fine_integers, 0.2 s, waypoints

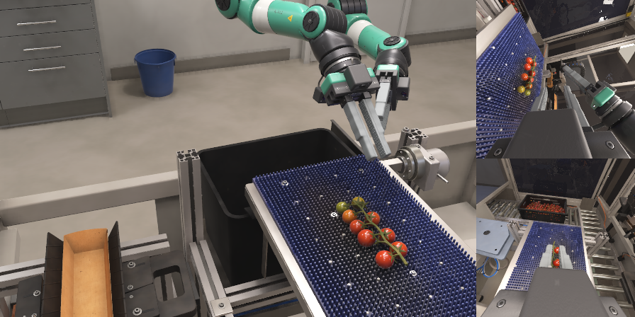R 648 -28 162, 83 3 -56, 4 -100 0, 13. L 543 43 141, 79 -59 -17, 5 -21 98, 33. Base. Camera 1186 -423 566, -79 25 -55, 30 95 1
64790,-2754,16183,-27547,-523,-14670,1309,54327,4272,14108,16717,6897,7724,3325,0,0,0

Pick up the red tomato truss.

64790,-2755,13841,-27550,-527,-14675,1309,54326,4272,11755,16730,6888,7736,3325,-29,-26,0
